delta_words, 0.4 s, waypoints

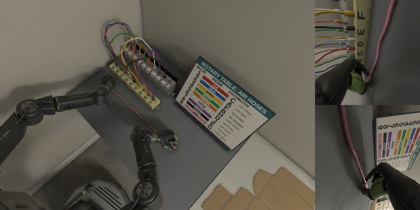R 94 1022 237, 53 68 -50, 69 -1 72, 10, tips 14 28 125, 15 62 125, 7 44 74, -10 40 66, -21 39 59. L -293 1022 610, -51 68 53, -72 1 -70, 3, tips 15 -33 123, 16 -59 124, 7 -44 66, -10 -40 59, -21 -40 53. Base. Camera 1034, 1 91 42, 100 -1 0

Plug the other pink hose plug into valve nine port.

R down 2 ccw 1 tipleft 1 close 10t501509500i501493500m500500500r500500500l500500500 L left 1 down 2 tipnear 1 close 3t505466483i506532482m500499498r499499498l500498499 B500500500
